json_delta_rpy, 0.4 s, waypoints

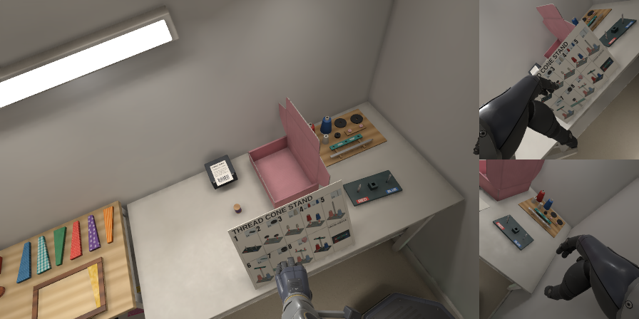R 387 -304 336, 0 0 -100, 100 0 0, 68, tips 15 5 125, 24 88 125, 6 88 125, -10 40 66, -22 39 60. L 401 381 324, 0 0 -100, -90 43 0, 96, tips 15 12 123, 21 -106 124, 4 -106 125, -13 -107 122, -28 -104 102. Base. Camera 293 459 1151, 55 -15 -82, -49 -85 -18

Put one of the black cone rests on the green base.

{"right": {"position": {"x": -2.4, "y": -2.6, "z": 0.1}, "rotation": {"roll": 0.1, "pitch": -0.1, "yaw": 0.0}, "grip": 0.72, "thumb": {"thumb_x": 0.1, "thumb_y": -0.3, "thumb_z": 0.0}, "index": {"index_x": 0.0, "index_y": 0.2, "index_z": 0.0}, "middle": {"middle_x": 0.0, "middle_y": 0.2, "middle_z": 0.0}, "ring": {"ring_x": 0.0, "ring_y": 0.1, "ring_z": 0.2}, "little": {"little_x": 0.5, "little_y": 0.0, "little_z": 0.3}}, "left": {"position": {"x": -2.4, "y": -2.5, "z": 1.7}, "rotation": {"roll": 0.1, "pitch": -0.1, "yaw": 0.0}}, "base": {"forward": 16.3, "left": 12.8, "turn_left": 0.3}}
